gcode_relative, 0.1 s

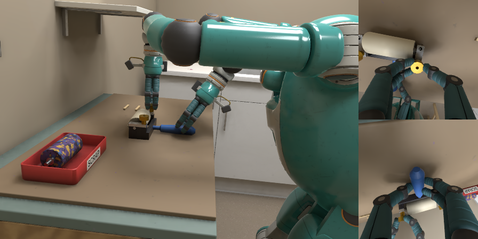R 398 93 35, 51 24 -82, -11 97 21, 18, tips 0 -18 145, 12 19 147, -12 14 144. L 508 43 78, -1 1 -100, 26 -97 -1, 16, tips 0 17 145, 12 -15 146, -12 -17 146. Base. Camera 254 934 309, 17 -94 -29, -98 -20 7

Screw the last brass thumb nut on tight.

T1 G91 G1 X0.0 Y0.0 Z0.0 A0.0 B0.0 C0.0 S3.1
T2 G91 G1 X-0.8 Y-0.5 Z0.1 A-0.1 B0.2 C-11.6 S0.5
